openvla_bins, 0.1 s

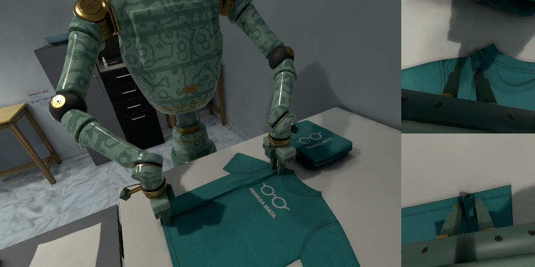R -109 264 649, 14 84 52, -37 -44 81, 25. L 280 131 756, 15 83 53, 37 45 -81, 25. Base. Camera 1311, -14 -84 -53

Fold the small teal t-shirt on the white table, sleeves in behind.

128 128 128 128 128 128 45 128 128 128 128 128 128 44 128 128 128
